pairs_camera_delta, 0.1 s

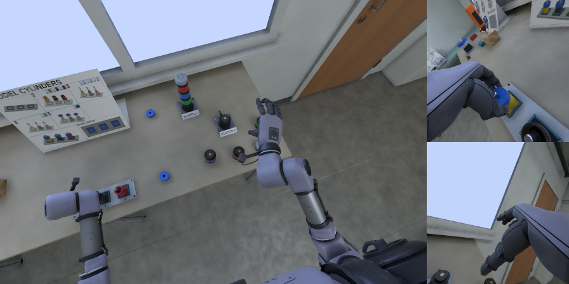R 150 -87 636, -13 -42 90, 24 -89 -38, 96, tips 15 -12 123, 26 105 124, 5 106 125, -16 106 122, -40 102 103. L -561 249 725, 0 37 93, 100 -2 1, 37, tips 15 -19 124, 23 -70 125, 5 -71 125, -12 -43 56, -28 -40 51. Base. Camera 1685, 0 -36 -93

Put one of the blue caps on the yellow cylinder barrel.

R: position x=+0 y=+0 z=+0 rotation rx=+0.1 ry=+0.1 rz=+0.0 | L: position x=+2 y=+1 z=+1 rotation rx=+0.0 ry=+10.2 rz=+25.3 grip=-15 thumb thumb_x=+2 thumb_y=-22 thumb_z=-5 index index_x=-1 index_y=+10 index_z=-2 middle middle_x=+0 middle_y=+9 middle_z=-3 ring ring_x=+0 ring_y=+0 ring_z=+0 little little_x=+0 little_y=+1 little_z=+1 | base forward=+0 left=+0 turn_left=+0.0
